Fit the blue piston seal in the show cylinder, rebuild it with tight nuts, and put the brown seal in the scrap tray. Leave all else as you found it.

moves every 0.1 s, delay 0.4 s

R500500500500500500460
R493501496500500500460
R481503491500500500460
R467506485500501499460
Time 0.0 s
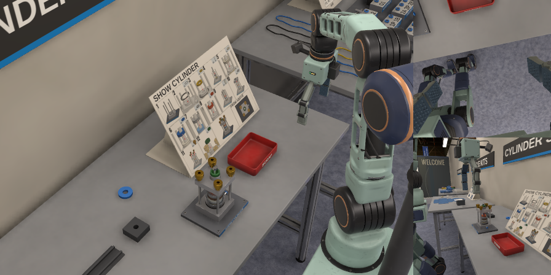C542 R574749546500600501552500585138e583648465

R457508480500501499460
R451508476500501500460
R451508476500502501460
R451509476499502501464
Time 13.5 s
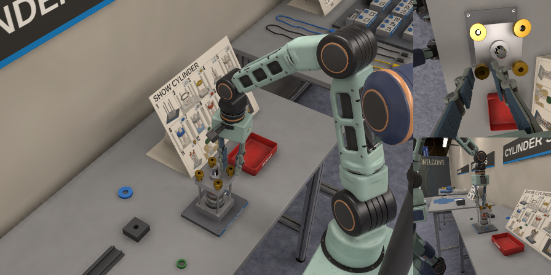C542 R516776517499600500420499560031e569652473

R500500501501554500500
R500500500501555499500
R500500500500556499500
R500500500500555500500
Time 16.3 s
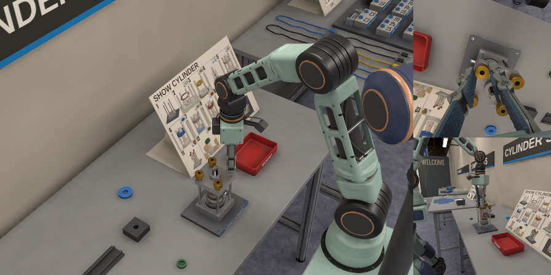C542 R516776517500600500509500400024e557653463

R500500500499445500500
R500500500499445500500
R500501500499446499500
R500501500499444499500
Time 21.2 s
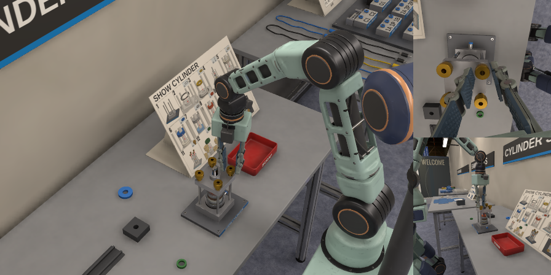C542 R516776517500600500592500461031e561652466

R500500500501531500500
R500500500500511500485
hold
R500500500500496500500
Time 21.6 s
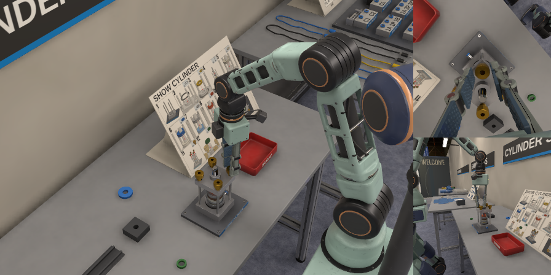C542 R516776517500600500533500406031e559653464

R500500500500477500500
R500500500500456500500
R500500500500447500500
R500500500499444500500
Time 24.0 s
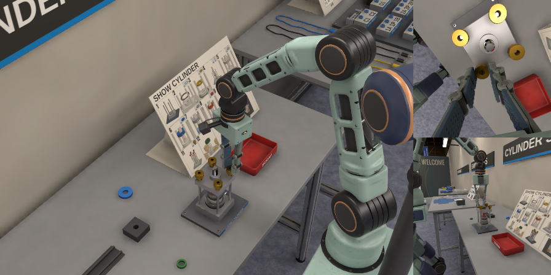C542 R516775517500600500422500563023e569652473

R500500500500468501500
R500500500500489500500
hold
hold
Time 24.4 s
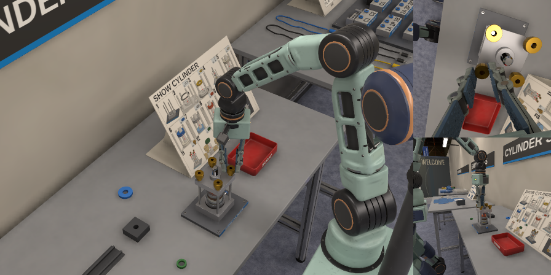C542 R516775517500600500401500486023e571653475

R500500500500500500510
R500500500500504500507
R500500500500523500500
R500500500500544500500
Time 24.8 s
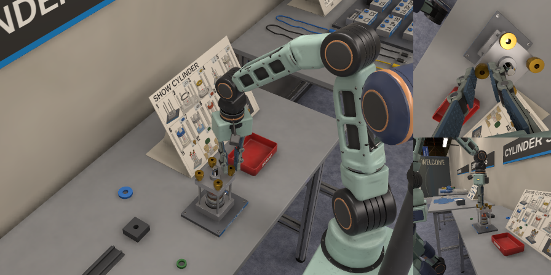C542 R516775517500600500405500467023e571653476

R500501500500553500500
R500501500500554500500
R500500500500554499500
R500499500500555499500
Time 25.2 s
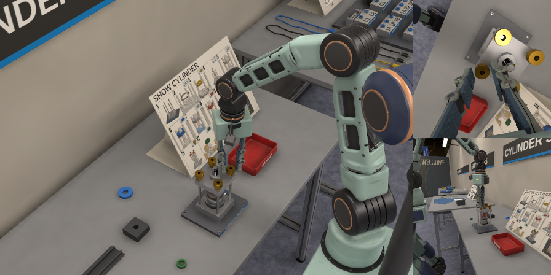C542 R516775517500600500400500501031e570653475

R500500500501556499500
R500500500501556500500
R500500500500555500500
R500500500500555500500
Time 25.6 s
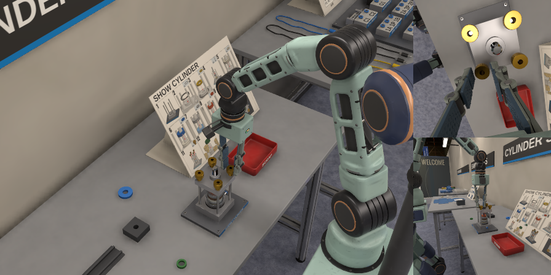C542 R516775517500600500433500574031e568652472

R499500500500555499500
R500500500500554499500
R500500500500555500500
R500500500501554500500
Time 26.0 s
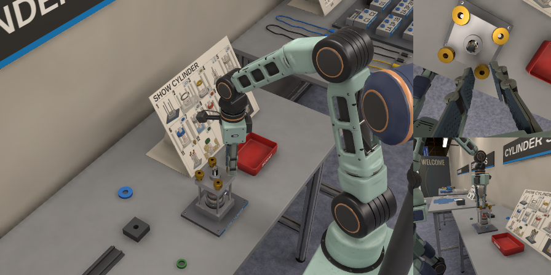C542 R516776517499600500511500599031e566652470

R500500500501556499500
R500500500500556499500
R500500500500555500500
R500500500501555500500
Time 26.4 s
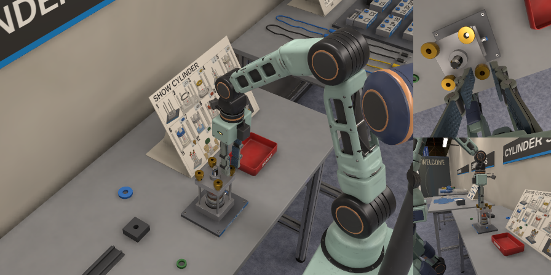C542 R516775517500600500580500560031e563652468

R500500500501554500500
R500500500501555500500
R500500500501555500500
R500500500500556500500e497500498
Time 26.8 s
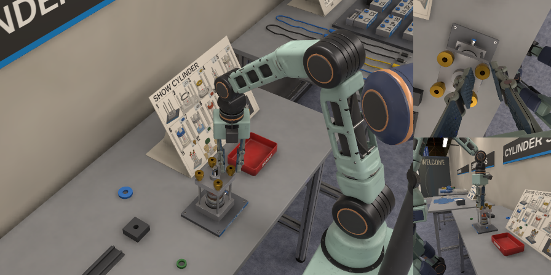C542 R516776517500600500598500481031e561652466

R500500500500554500500
R501500500501550500500
R500500499501531500500
R500500500500512500485
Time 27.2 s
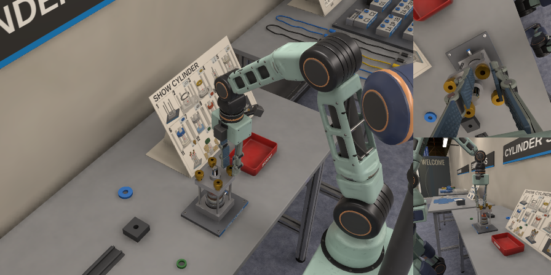C542 R516776517500600500551500414031e559652464

R500500501
R500500500500495500500
R500500500500476500500
R500500500500456500500
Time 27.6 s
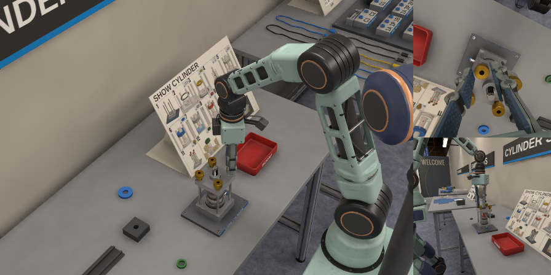C542 R516776517500600500505500400030e558652463

R500500500500447500500
R500500500499446500500
R500500500499446500500
R500500500499445500500
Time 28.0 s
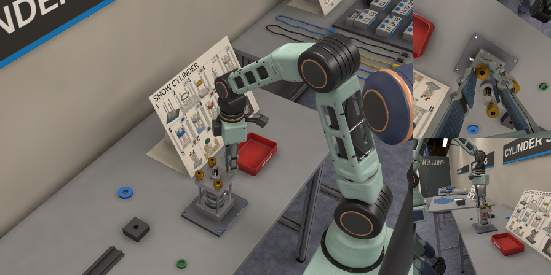C542 R516776517500600500529500404024e558652463

R500500500499444500500
R500500500499445500500
R500500500499445500500
R500500500499445500500
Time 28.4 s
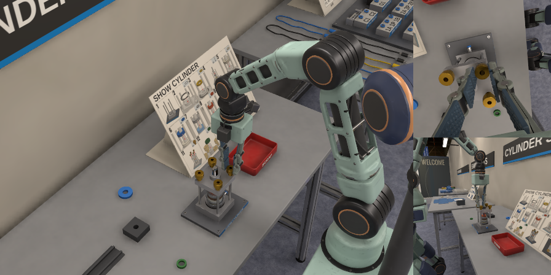C542 R516775517500600501590500456024e561652465

R500500500500446500500
R500500500500444500500
R500500500500445500500
R500500500499444500500
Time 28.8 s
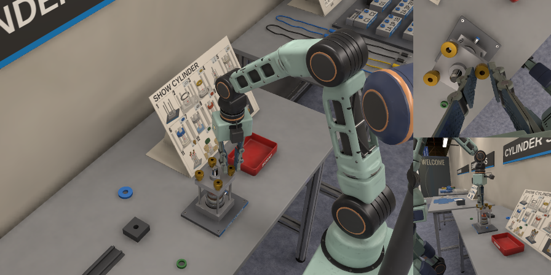C542 R516775517500600500589500546024e563652468

R500500500499446500500
R500500500499445500500
R500500500499446501500
R500500500499445501500
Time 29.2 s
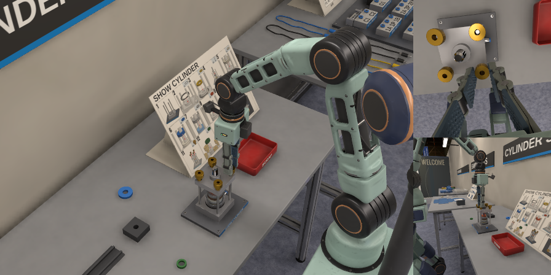C542 R516775517500600501535500594024e565652469

R500500500500445500500
R500500500500445500500
R500500500499445501500
R500500500499445501500
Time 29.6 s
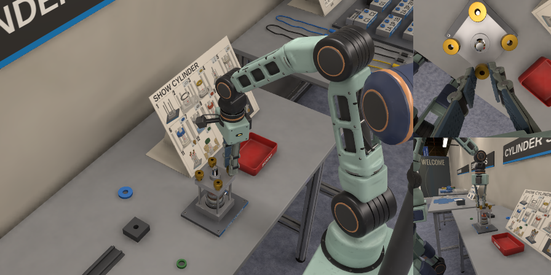C542 R516775517500600500445500584024e568652472

R500500500500445500500
R500500500500449500500
R500500500500468501500
R500500500500488501500
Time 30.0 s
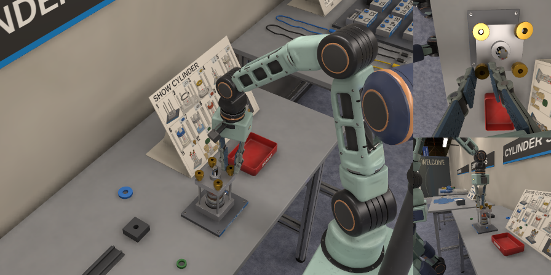C542 R516775517500600500403500526024e569652473

R500500500500498500500
hold
hold
R500500500500501500510
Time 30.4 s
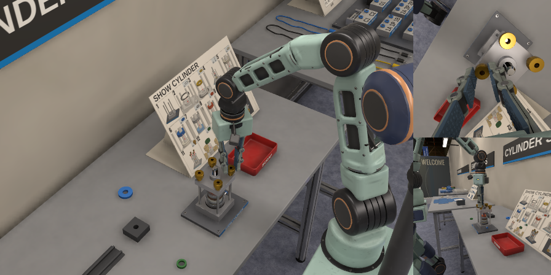C542 R517775517500600500405500468024e571653475

R500500500500504500507
R500500500500523500500
R500500500500544500500
R500500500500553500500
R500500500500555499500
